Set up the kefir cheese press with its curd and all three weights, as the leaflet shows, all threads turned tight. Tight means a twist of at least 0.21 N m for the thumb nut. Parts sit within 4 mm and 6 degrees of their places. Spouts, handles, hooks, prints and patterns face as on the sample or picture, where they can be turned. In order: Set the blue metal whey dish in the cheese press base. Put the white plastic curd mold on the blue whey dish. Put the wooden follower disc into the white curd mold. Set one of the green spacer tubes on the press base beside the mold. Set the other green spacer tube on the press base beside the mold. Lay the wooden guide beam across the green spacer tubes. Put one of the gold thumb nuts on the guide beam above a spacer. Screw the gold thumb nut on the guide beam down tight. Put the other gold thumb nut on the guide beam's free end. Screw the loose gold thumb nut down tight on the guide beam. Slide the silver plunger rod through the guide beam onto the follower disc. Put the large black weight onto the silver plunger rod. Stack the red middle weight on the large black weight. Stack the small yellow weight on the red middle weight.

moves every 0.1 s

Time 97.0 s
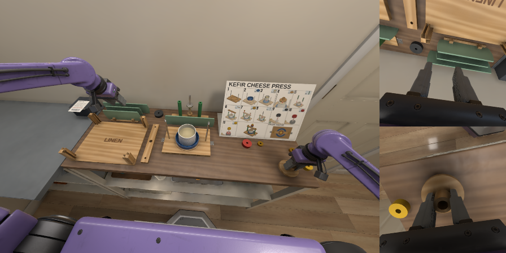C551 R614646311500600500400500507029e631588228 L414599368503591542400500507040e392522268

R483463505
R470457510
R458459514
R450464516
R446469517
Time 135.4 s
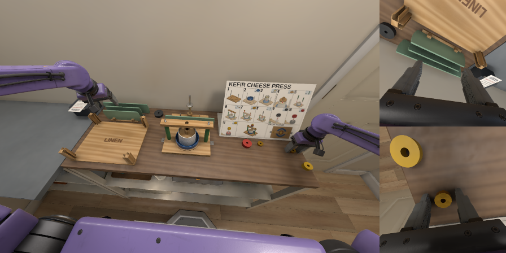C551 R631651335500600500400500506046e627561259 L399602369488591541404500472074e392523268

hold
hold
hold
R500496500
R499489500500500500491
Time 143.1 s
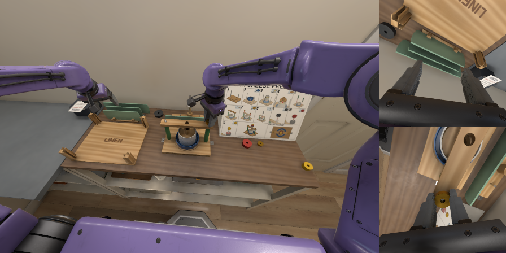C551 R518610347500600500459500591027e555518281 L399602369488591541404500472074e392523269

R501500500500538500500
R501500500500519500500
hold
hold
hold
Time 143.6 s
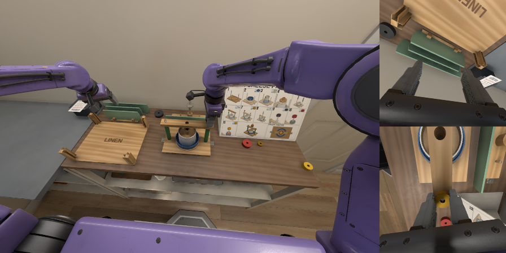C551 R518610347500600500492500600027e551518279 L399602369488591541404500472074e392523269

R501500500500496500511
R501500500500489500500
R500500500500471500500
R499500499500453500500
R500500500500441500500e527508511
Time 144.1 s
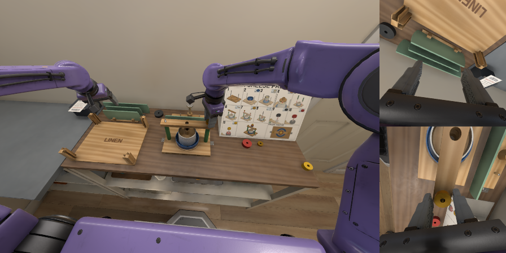C551 R518610347500600500462500593038e555518280 L399602369488591541404500472074e392523269

R500500500500437500500
R501500500500437500500
R500500500500437500500e527513512
R500500500500437500500
R500500500500437500500e526517513
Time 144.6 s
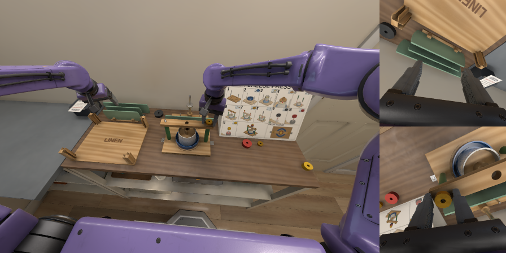C551 R518610347500600500402500519038e567523286 L399602369488591541404500472074e392523268

R501500500500437500500
R500500500500437500500
R500500500500437500500e520520511
R500500500500437500500
R500500500500437500500e519523510
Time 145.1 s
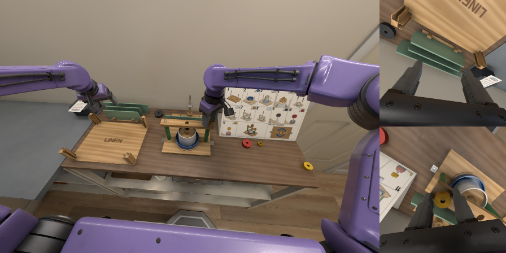C551 R518610347500600500430500428038e577532291 L399602368488591541404500472074e392523269

R500500500500437500500
R500500500500437500500
R500500500500438500500e513522509
R500500499500437500500
R500501499500437500500
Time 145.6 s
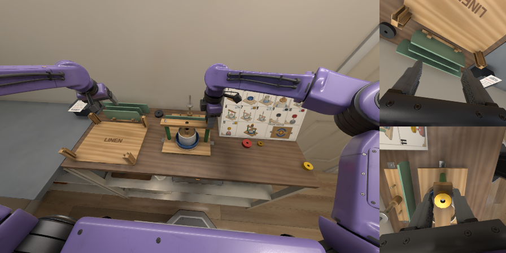C551 R518610347500600500522500402038e583542295 L399602369488591541404500472074e392523268

R500501500500437500500e510523507
R500500500500437500500
R500500500500437500500
R501500500500441500480e507521505
R500500500500463500500
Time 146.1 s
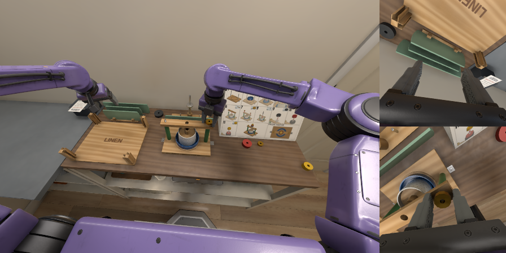C551 R518610347500600500593500464036e587551298 L399602368488591541404500472074e392523268

R500500500500491500500
R500500500500524500500
R500500500500548500500e497484495
R500500500500562500500
R500500500500566500500
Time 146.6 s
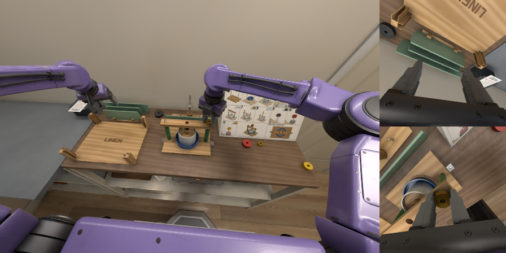C551 R518610347500600500582500443029e586548297 L399602369488591541404500472074e392523269

R501500500500566500500e492478493
R501500500500566500500
R501500500500566500500
R501500500500566499500e487477491
R501500500500566499500
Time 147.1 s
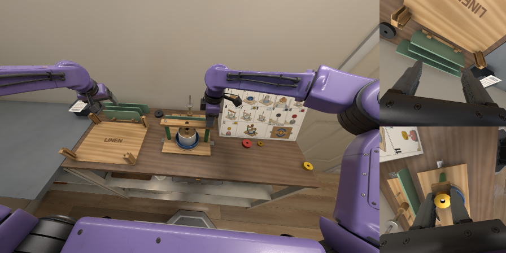C551 R518610347500600500482500402029e581538294 L399602369488591541404500472074e392523269

R501500500500566499500
R501500500500566500500e482479490
R501500500500566500500
R501500500500566500500e480481490
R501500500500566499500
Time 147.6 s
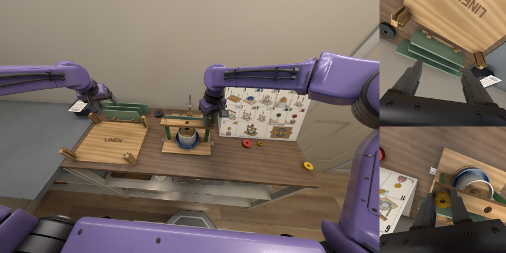C551 R518610347500600500406500465029e573528289 L399602369488591541404500472074e392523269

R501500500500566499500e476483489
R501500500500566499500
R501500500500567500500
R501500500500566499500e472486488
R501500500500566499500
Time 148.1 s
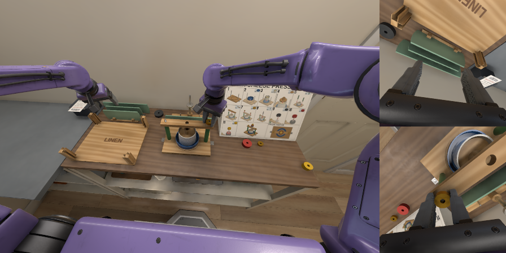C551 R518610347500600500423500563029e561521283 L399602369488591541404500472074e392523269

R501500500500566499500
R501500500500566499500
R501500500500566499500e470495488
R501500500500566499500
R501499500500562500500
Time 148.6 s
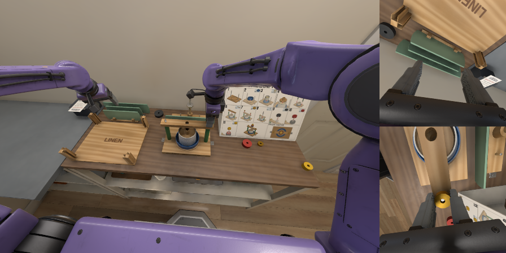C551 R519610347500600500515500599029e548517278 L399602368488591541404500472074e392523269

R501499500500543500500
R501499500500521499500
hold
hold
R501499500500500500500
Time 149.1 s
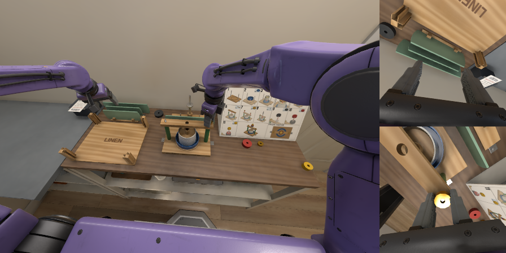C551 R518610347500600500551500586029e543517276 L399602368488591541404500472074e392523268

R501499500500499500510
R501499500500496500509
R501500500500489500500
R500501499500471500500
R499501499500452500500e523501508
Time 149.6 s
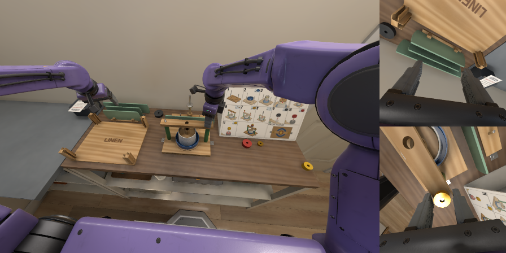C551 R519610347500600500531500595038e544517277 L399602369488591541404500472074e392523269

R499500499500440500500
R500500500500437500500
R501500500500436500500
R500500500500436500500e531508513
R500500500500436500500
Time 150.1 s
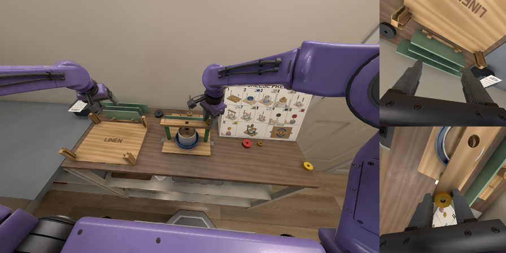C551 R518610347500600500437500578038e557519282 L399602369488591541404500472074e392523268

R500500500500436500500
R501500500499436500500
R500500500499436500500e527516513
R500500500500436500500
R500500500500436500500
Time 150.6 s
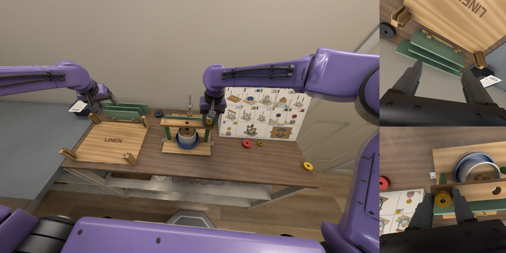C551 R518610347500600500401500489038e569525287 L399602368488591541404500472074e392523268

R500500500500436500500e523520511
R500500500500435500500
R500500500500436500500
R501500500500436500500e518522510
R500500500500436500500
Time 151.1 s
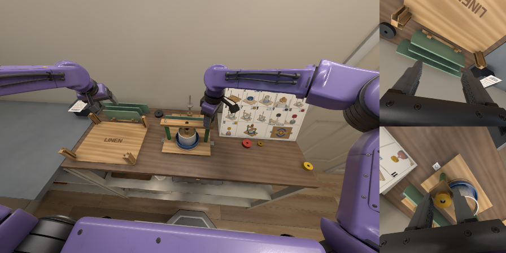C551 R518610347500600500457500410038e579534292 L399602368488591541404500472074e392523268

R500500500500436500500
R500500500500436500500e513523509
R500500500500436500500
R500500499500436500500
R500500500500436500500e509523507
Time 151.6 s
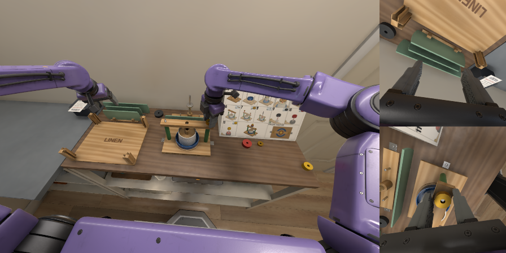C551 R518610347500600500553500415038e584544296 L399602368488591541404500472074e392523268

R500501499500435500500
R500501500500440500480
R500500500500462500500
R501500500500490500500
R501500500500523500500e499494498
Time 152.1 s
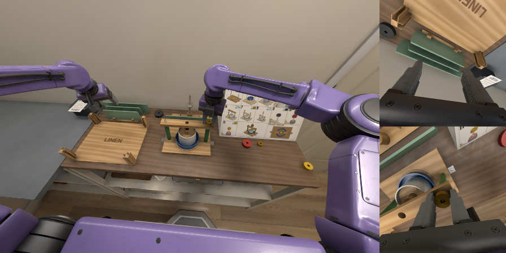C551 R518610347500600500592500460029e587551298 L399602369488591541404500472074e392523268

R501500500500548500500
R500500500500562500500e493480495
R500500500500566500500
R501500500500567500500e491478493
R501500500500566499500
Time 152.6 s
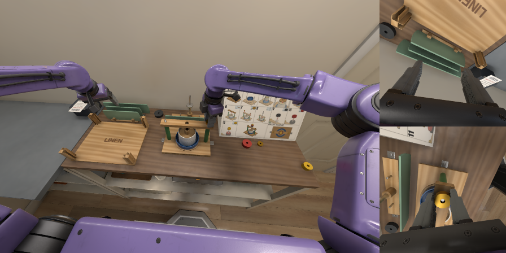C551 R518610347500600500520500402029e584543296 L399602369488591541404500472074e392523269

R501500500500566499500e488478491
R501500500500566500500
R501500500500567500500
R501500500500566500500e483478490
R501500500500566499500
